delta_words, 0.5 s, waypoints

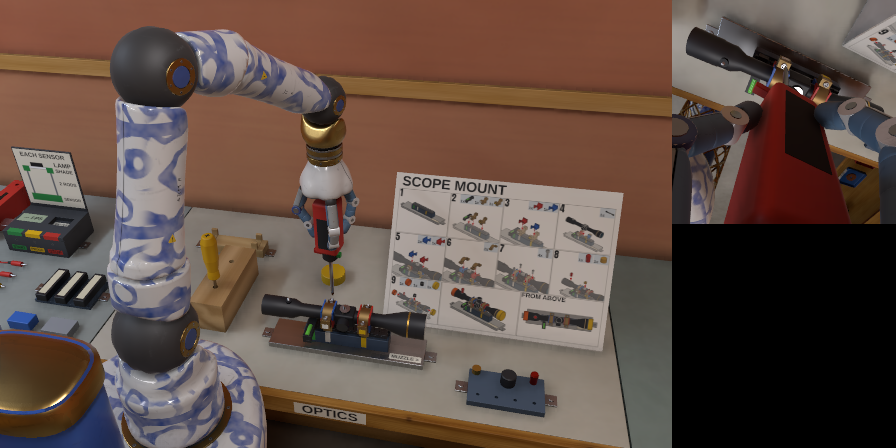R -31 668 929, 1 100 -1, 95 -1 -32, 42, tips 0 -25 146, 24 18 146, -27 16 146. Base. Camera 915, -2 57 82, 100 3 0

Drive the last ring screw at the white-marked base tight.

R left 1 down 7 near 1 tipnear 1 tipleft 1 close 15t500516493i463484478m539488478 B500500500
